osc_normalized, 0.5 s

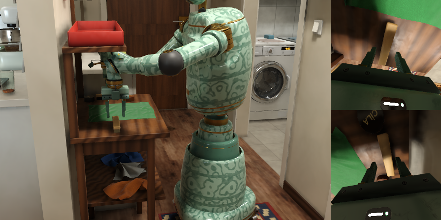R 546 -217 838, 0 1 -100, 2 -100 -1, 53. L 524 220 840, 1 0 -100, -100 0 -1, 54. Base. Camera 567 1635 1324, -17 -93 -31, -98 18 0

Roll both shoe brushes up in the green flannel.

[-0.006, -0.014, -0.069, 0.000, 0.001, -0.025, 0.08, -0.005, -0.004, -0.071, -0.014, 0.001, 0.000, 0.08, 0.000, 0.000, 0.000]
